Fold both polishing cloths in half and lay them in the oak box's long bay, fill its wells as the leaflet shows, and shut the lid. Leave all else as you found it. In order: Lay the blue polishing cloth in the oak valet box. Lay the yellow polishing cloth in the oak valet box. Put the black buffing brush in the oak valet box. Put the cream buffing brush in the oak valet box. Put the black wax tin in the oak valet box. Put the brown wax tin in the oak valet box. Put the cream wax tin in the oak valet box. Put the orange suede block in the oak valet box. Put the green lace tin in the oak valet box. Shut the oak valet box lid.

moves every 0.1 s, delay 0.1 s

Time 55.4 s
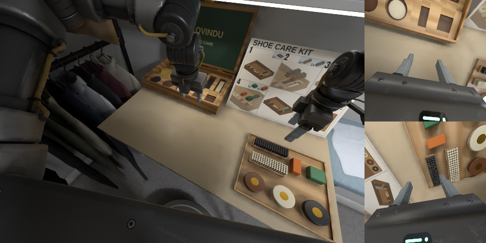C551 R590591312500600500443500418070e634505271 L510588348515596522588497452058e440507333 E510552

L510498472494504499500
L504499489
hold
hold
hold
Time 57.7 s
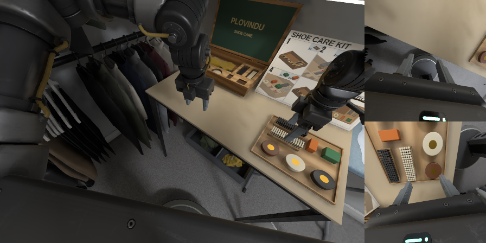C551 R590590312500600500443500418070e635505273 L514587338517598515586493449058e445506337 E510552

L502501503 B477498514
R502502502 B491499503
B498499493
B501499481
B501499469
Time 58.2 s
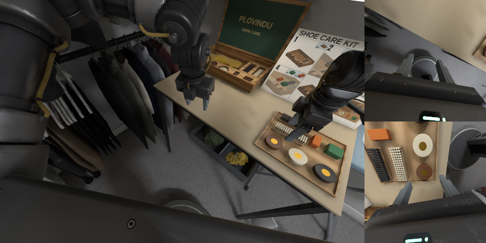C552 R590591311500600500443500418070e634505272 L514587338517598514586493449058e442506332 E510552

R501499497 L501499497501501500500 B500499458
L502499498 B500499448
B500499439
R501500500 B500499432
B500499426
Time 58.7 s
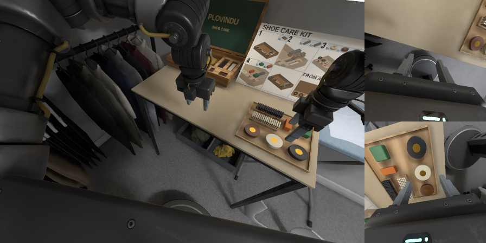C551 R590591311500600500443500418070e633505275 L514587338517597515585493448058e440506331 E510552

L500500499 B500499421
L501499498 B500499420
B500499421
B500499422
B499499425
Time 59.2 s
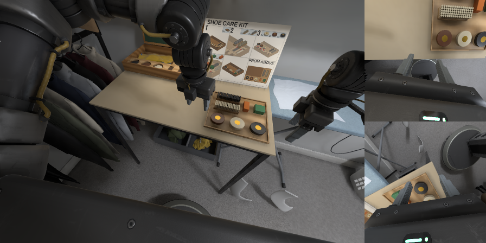C551 R590591311500600500443500418070e632505275 L514587338517597515585493448058e440506331 E510552

B499499432
B500499439
B500499448
B499499458
L498500501 B499499470
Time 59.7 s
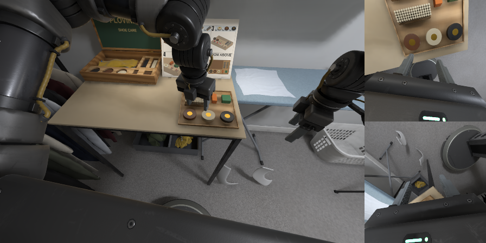C551 R590591311500600500443500418070e633505273 L514587338517597515585493448058e441506332 E510552

R498499500 B500499482
L497500500 B502499493
R498500502 B511499499
B526499502
B541499506
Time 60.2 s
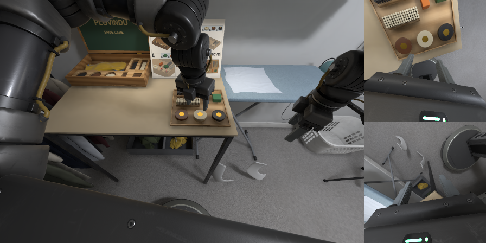C551 R590590312500600501443501418070e634505272 L514587338517597515585493448058e443506332 E510552

R502503505 B551500511
B555500510
B553501509
B545501509
B531501508
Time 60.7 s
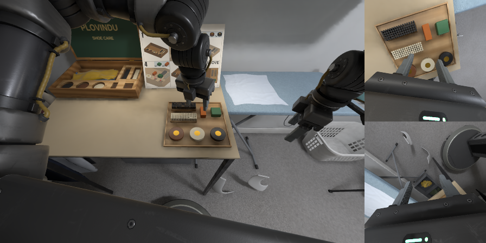C552 R590591311500600500443500418070e634505268 L514587338517598515585493448058e443506329 E510552

B514501506
hold
hold
hold
hold
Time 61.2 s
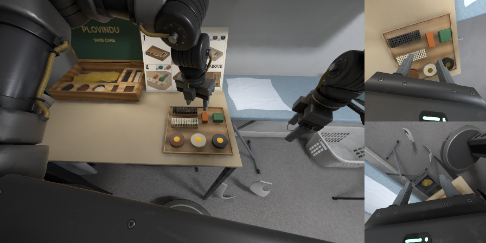C551 R590591312500600500443500418070e634505272 L514587338517597515585493448058e443506333 E510552

hold
hold
hold
hold
hold
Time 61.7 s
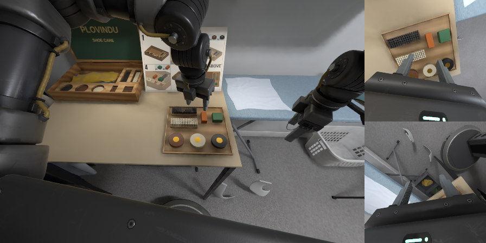C551 R590591312500600500443500418070e634505272 L514587338517597515585493448058e443506333 E510552

hold
L496502504500506498500 B500500500
L492503506501512496500
L487504509501516495500
L486505510501517494500
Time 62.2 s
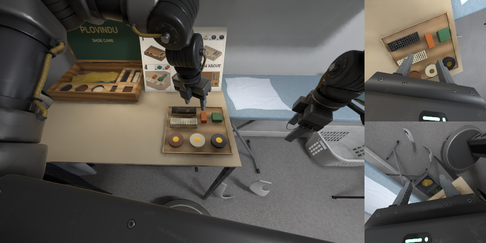C551 R590591312500600500443500418070e634505271 L512588340521597514579491440058e439508334 E510552

L487505510502518494500
L488505509502518494500
L487504510503518493500
L486505510503518493500
L486505510504517493500
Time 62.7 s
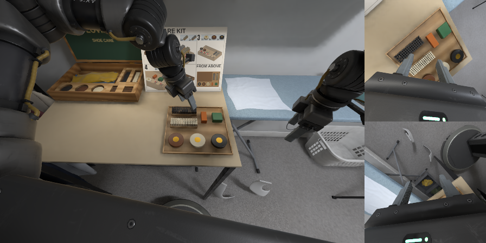C551 R590591312500600500443500418070e634505271 L506590345535593508556486418058e422515336 E510552

L487504510504517493500
L487504510505517492500
L487504510506517492500
L487505510506517492500
L487505510506517492500e474514494
